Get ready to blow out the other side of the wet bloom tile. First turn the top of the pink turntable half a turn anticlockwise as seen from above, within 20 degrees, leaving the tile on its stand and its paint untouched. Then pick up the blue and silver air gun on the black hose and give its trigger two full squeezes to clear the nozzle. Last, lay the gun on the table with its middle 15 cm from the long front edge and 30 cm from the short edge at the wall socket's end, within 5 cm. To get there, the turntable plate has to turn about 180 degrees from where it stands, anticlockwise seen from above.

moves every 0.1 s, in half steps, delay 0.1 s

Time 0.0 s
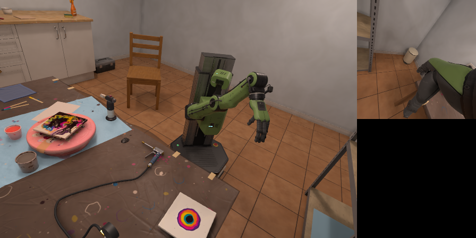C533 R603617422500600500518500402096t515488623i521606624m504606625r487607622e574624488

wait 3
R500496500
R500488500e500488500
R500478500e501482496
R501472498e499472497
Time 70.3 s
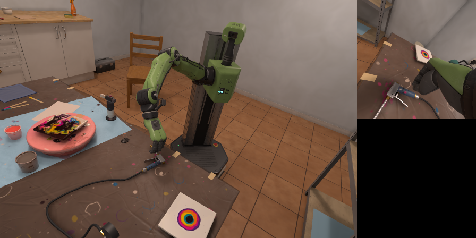C533 R496643404494600500557504418000t515546623i522552625m505549624r488551622e498571489

Rt500500499i498499499m499500500
Rt500498500i499500500m499501501
hold
hold
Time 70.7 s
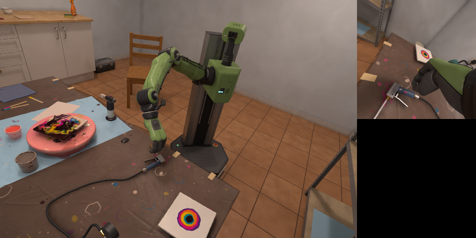C533 R496643404494600500557504418000t515543623i521553625m503549625r488551622e498571489

Rt500497500i500502500m500504500r500504501
Rt500487501i501512501m500510500r500512501
Rt500479501i501518501m501518501r500517500
Rt500480501i500518500m501520500r500519500
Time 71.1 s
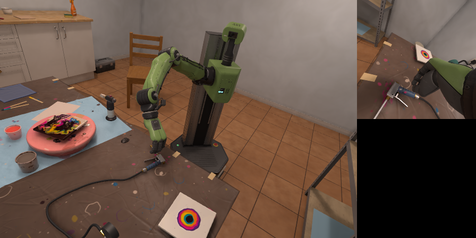C533 R496643404494600500557504418007t515536624i522560626m503556625r488558622e498571489

Rr500512499
Ri499505499r500507499
Rt500499500i499501500
hold
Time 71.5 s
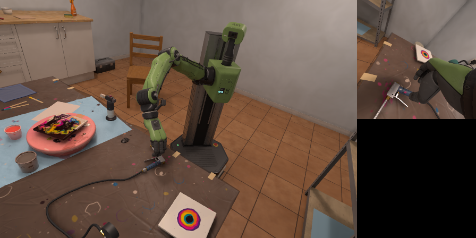C533 R496643404494600500557504418039t515520624i522574625m504573625r488573621e498571489

hold
hold
hold
hold
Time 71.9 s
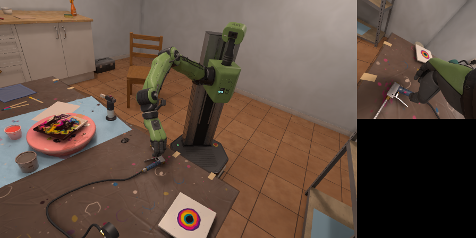C533 R496643404494600500557504418038t515520624i521574626m504573625r488574621e498571489

hold
hold
hold
hold
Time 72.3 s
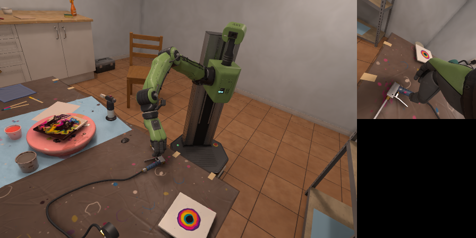C533 R496643404494600500557504418038t515520624i521574626m504573625r488574621e498571489

hold
hold
hold
hold
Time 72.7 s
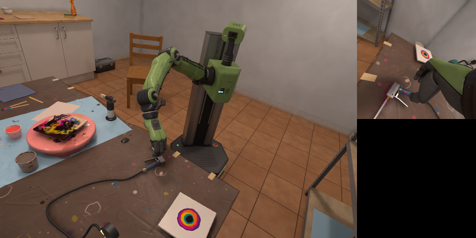C533 R496643404494600500557504418038t515520624i521574626m504573625r488574621e498571489

hold
hold
hold
hold
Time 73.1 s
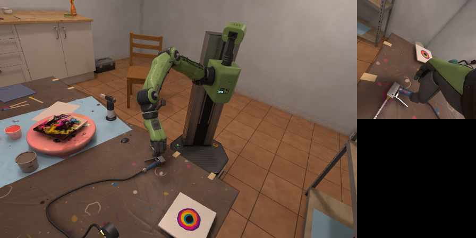C533 R496643404494600500557504418038t515520624i521574626m504573625r488574621e498571489

hold
hold
hold
hold
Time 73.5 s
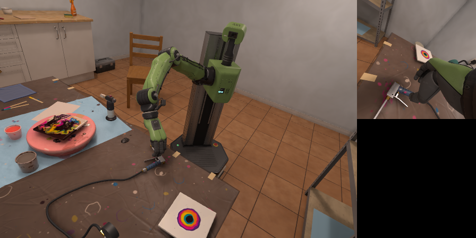C533 R496643404494600500557504418038t515520624i521574626m504573625r488574621e498571489

hold
hold
hold
hold
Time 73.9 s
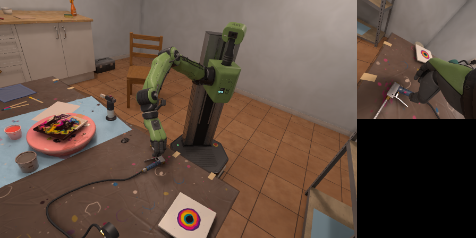C533 R496643404494600500557504418038t515520624i521574626m504573625r488574621e498571489

hold
hold
hold
hold
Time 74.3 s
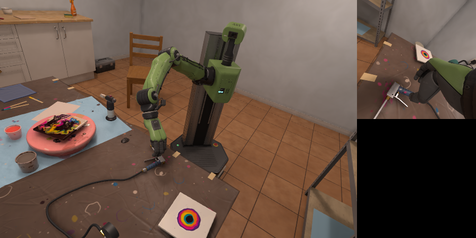C533 R496643404494600500557504418038t515520624i521574626m504573625r488574621e498571489

hold
hold
hold
hold
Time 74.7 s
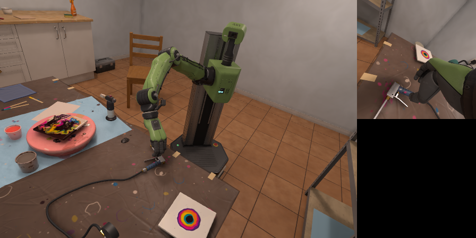C533 R496643404494600500557504418038t515520624i521574626m504573625r488574621e498571489

hold
hold
hold
hold
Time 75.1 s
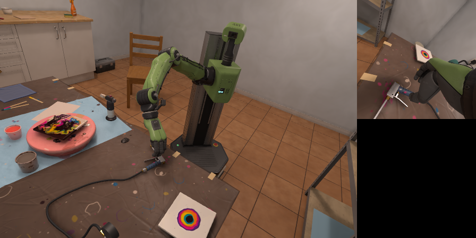C533 R496643404494600500557504418038t515520624i521574626m504573625r488574621e498571489

hold
hold
hold
hold
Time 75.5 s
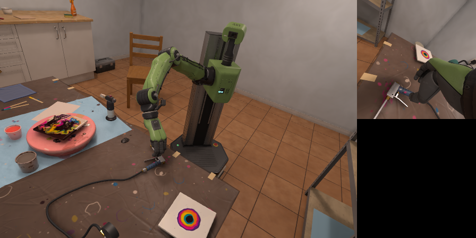C533 R496643404494600500557504418038t515520624i521574626m504573625r488574621e498571489

hold
hold
hold
hold
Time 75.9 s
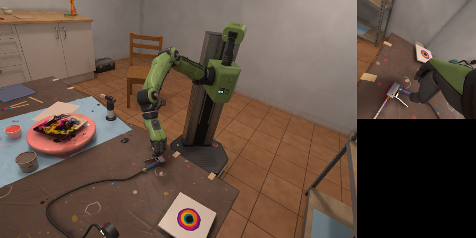C533 R496643404494600500557504418038t515520624i521574626m504573625r488574621e498571489

hold
hold
hold
hold
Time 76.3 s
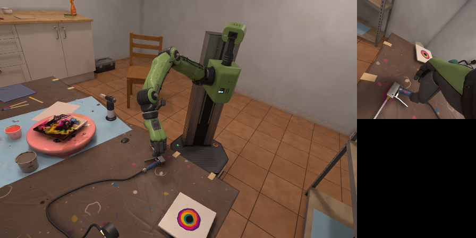C533 R496643404494600500557504418038t515520624i521574626m504573625r488574621e498571489

hold
hold
hold
hold
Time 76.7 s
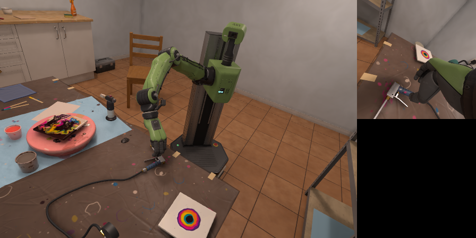C533 R496643404494600500557504418038t515520624i521574626m504573625r488574621e498571489

hold
hold
R498510499500502500500t500494500i500505499m500506500r500506500
R498520499499504502500t500486500i500514499m500514500r500514500
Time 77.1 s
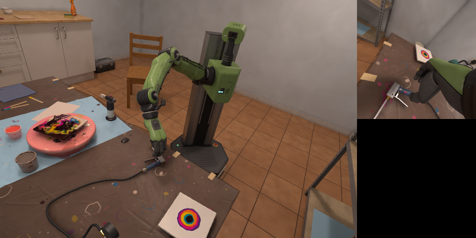C533 R496643404494600500557504418039t515520624i521574626m504573625r488574621e498571489

R497524498499504502500t500480500i500520500m500520500r500518501
R497524501499504502500r500515500
R497524501499506502500
R494524501499506502500
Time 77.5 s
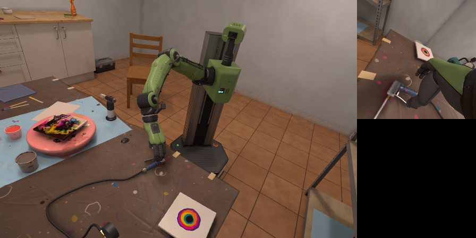C533 R496648404493600500554504416077t515501624i521593626m504593625r487593622e497573488

R494524501499504502500
R496526502499504502500
R497526501499506502500
R497524501499506502500
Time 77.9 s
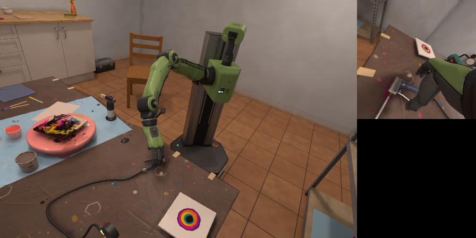C533 R494654404492600499551503414080t515499624i521594626m504594625r487594621e496575488

R499524502500506500500
R500524500500508500500
R501522498500510500500
R501522498500508500500
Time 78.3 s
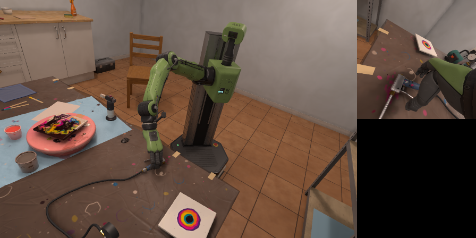C533 R494659404492600499546503411080t515499624i521594626m504594625r487594621e496577487

R500520500500508500500
R502518501500506500500
R500510500500504500500
hold
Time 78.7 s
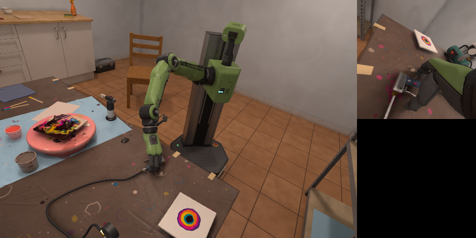C533 R494664404492600500541504409080t515499624i521594626m504594625r487594621e496578486

hold
hold
hold
hold
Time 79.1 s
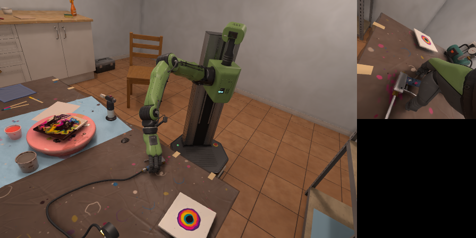C533 R494664404492600500540504409080t515499624i521594626m504594625r487594621e496578486

hold
hold
hold
hold
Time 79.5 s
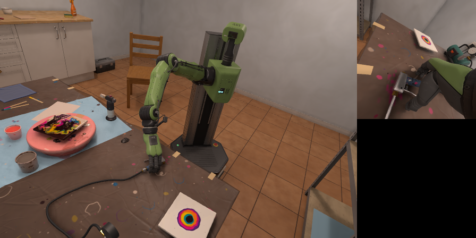C533 R494663404492600500540504409080t515499624i521594626m504594625r487594621e496578486

hold
hold
hold
hold
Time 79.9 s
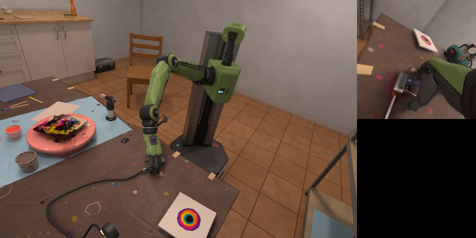C533 R494663404492600500540504409080t515499624i521594626m504594625r487594621e496578486

hold
hold
hold
hold
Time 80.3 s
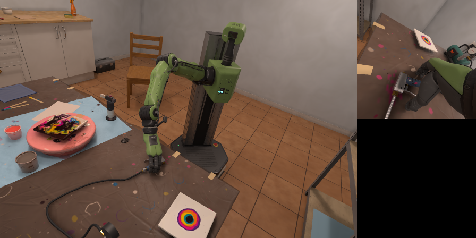C533 R494663404492600500540504409080t515499624i521594626m504594625r487594621e496578486

hold
hold
hold
hold
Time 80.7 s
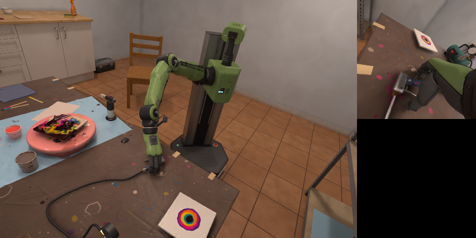C533 R494663404492600500540504409080t515499624i521594626m504594625r487594621e496578486

hold
hold
hold
Rt500503500i500499500m500497500r500497500
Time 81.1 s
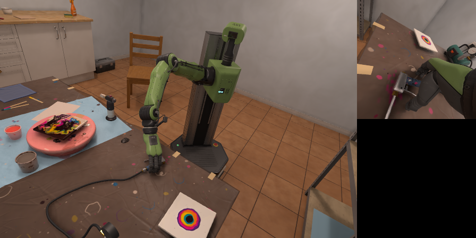C533 R494663404492600500540504409080t515499624i521594626m504594625r487594621e496578486

Rt500512500i500490500m500489500r500488500
Rt500513500i500489500m500488500r500487500
Rt500512500i500489500m500488500r500488500
Rt500511500i500489500m500489500r500490500
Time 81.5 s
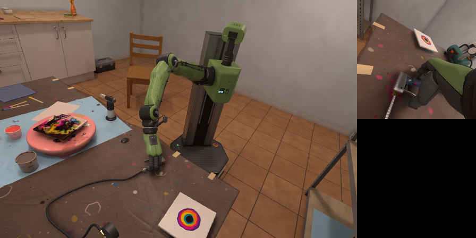C533 R494663404492600500540504409059t515510624i521585626m504584625r487583621e496578486

Rt500501500i500499500m499500500r500496500
Rt500505500i500498500m500499500r500499500
Rt501510499i500497500r500498500
Rt501512498i500494499m500497499r500498500
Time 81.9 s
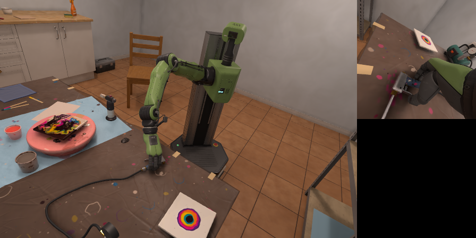C533 R494663404492600500540504409050t515515624i521580626m504579625r487579622e496578486

Rt501513498i500492499m500494499r500498500
Rt499512498i500494499m500492499
Rr501497500
R502502501i500495499
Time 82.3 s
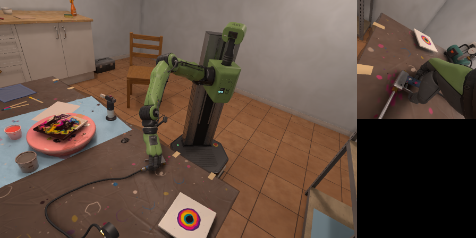C533 R494663404492600500540504409042t516519624i521575625m504577625r487579622e496578486

Rr500497499
R500502500
Rt499512498
hold
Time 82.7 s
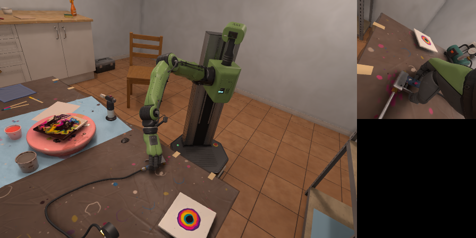C533 R494664404491600500540503409041t516519624i521574625m504577625r487577621e496578486

R500504500
R500504500500502500500
hold
hold
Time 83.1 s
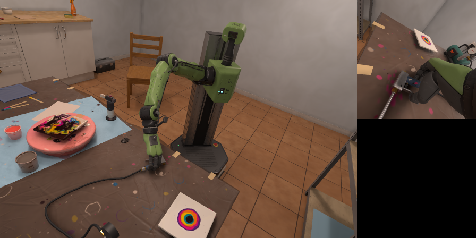C533 R494664404491600500540503408041t516519624i521574625m504576625r487577621e497578486

hold
hold
Rt499513498i500496500
hold
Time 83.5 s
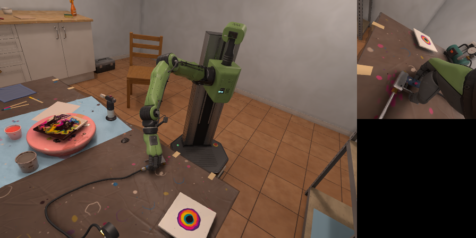C533 R494664404491600500540503408041t516519624i521574625m504576625r487577621e497578486

Rt499514498
hold
hold
hold
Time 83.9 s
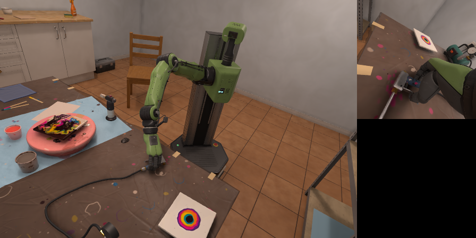C533 R494664404491600500540503408039t516521624i521574625m504576625r487577621e497578486

hold
hold
hold
hold
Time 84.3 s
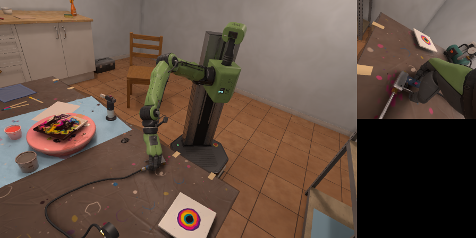C533 R494664404491600500540503408039t516521624i521574625m504576625r487577621e497578486

hold
hold
hold
hold
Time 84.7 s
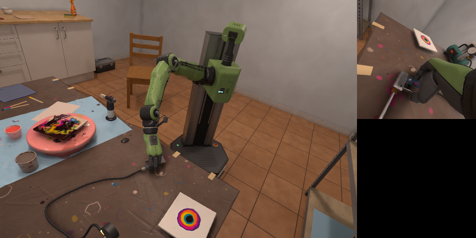C533 R494664404491600500540503408039t516521624i521574625m504576625r487577621e497578486

hold
hold
hold
hold
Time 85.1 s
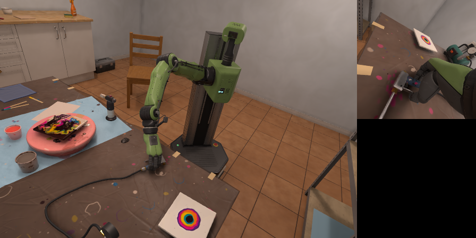C533 R494664404491600500540503408039t516521624i521574625m504576625r487577621e497578486

hold
hold
hold
hold
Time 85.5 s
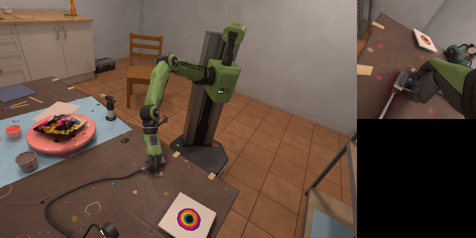C533 R494664404491600500540503408039t516521624i521574625m504576625r487577621e497578486

hold
hold
hold
hold
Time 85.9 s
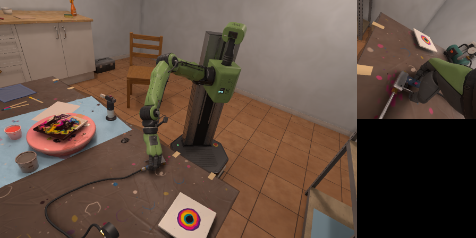C533 R494664404491600500540503408039t516521624i521574625m504576625r487577621e497578486

hold
Rt498512498i500495499m501493499r501498500
hold
hold
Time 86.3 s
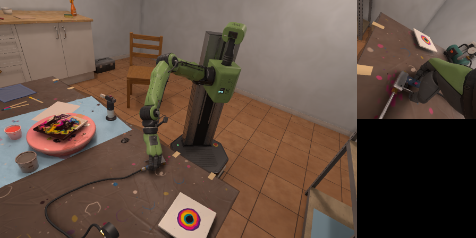C533 R494664404491600500540503408039t515520624i521573625m504576625r488577621e497578486

R499498502500498500500
R499492502500496500500
R499486502500494500500
R500480500500492500500t500515497i499494499m500492498
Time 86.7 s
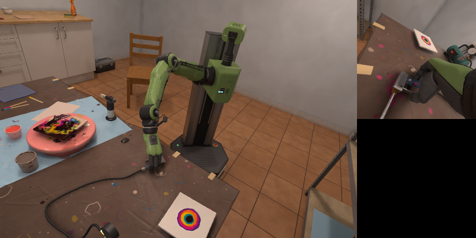C533 R494663404492600500542503409038t514521624i521573625m505576625r488577621e496577487

R502476501500490500500
R501470498500490500500t501514497i500493499m500492498r500498500
R501464498500490500500
R504460498500490500500
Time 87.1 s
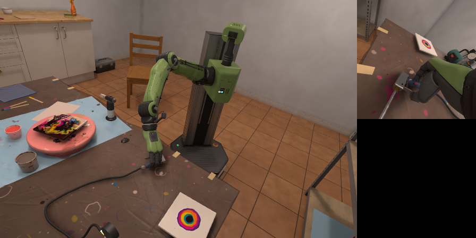C533 R494657404492600499548503412035t514523624i521572625m504574625r488576621e496575488

R509454494500492500500
R515452489500494500500t502514497m500493498r499498500
R517456485
R519466486500502500500
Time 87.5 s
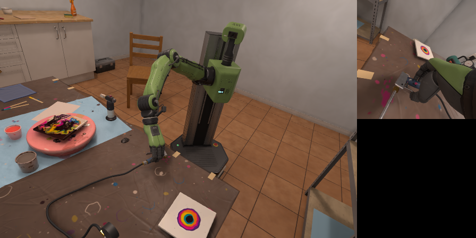C533 R496647402492600498553503415035t515523624i521571625m504574625r488575621e499572488

R517476485500506500500
R512486489
R509494494500502500500
hold
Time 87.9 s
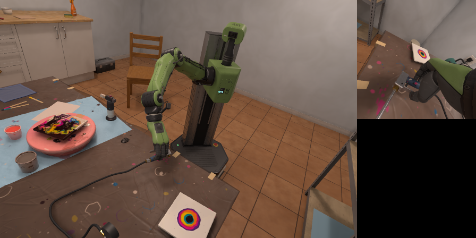C533 R500643399491600499551503414034t516523624i521572625m504573625r487574621e502570486

hold
hold
hold
hold
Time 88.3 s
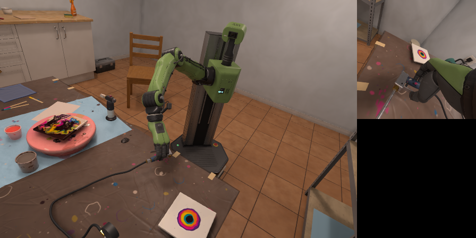C533 R500643399492600499550503414034t516523624i521572625m504573625r487574621e502570486

hold
Rt501517496i499492498m500492498r501497500
R500498500t502529490i499485496m500489496r501496500
Rt503535487i499481495m500487496r501495499
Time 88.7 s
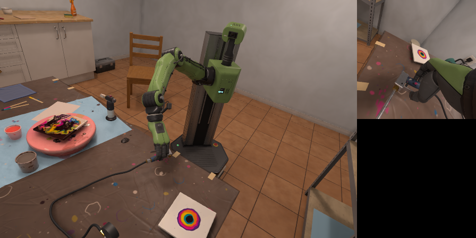C533 R500643399492600499550503414033t516524624i521571625m504573625r488573621e502570486

Rt503533487i500480495m500486496r500494499
Rt502529489i500480494m500486496r500494499
Ri500479493m501485495
Rt500529488i499478493r500496499
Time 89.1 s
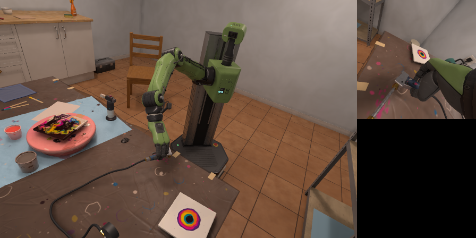C533 R500643399492600499550503414022t518531623i521568625m504568625r488568621e502570486

Rt500531487r500496500
hold
hold
Rt499532486i501480493m500488496r500496499
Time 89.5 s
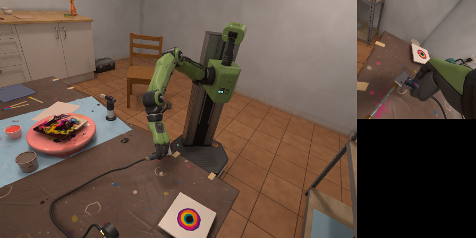C533 R500643399492600499550503414022t518530623i520567625m504567624r488566621e502570486

hold
hold
hold
hold
